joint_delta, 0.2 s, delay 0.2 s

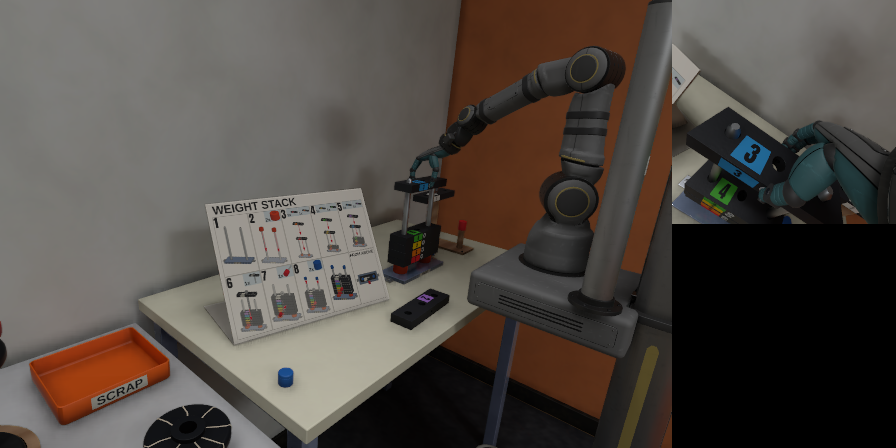R joints -25 -7 -40 125 24 28 -25, 453 -46 272, 1 21 -98, 100 -9 -1, 48, tips 12 8 105, 18 68 105, 4 71 106. Torso joints 589. Base. Camera -185 1040 515, 63 -72 -30, -74 -67 5

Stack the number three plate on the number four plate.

R474559457537677452326486t505541487i499473493m500483496 B500500500
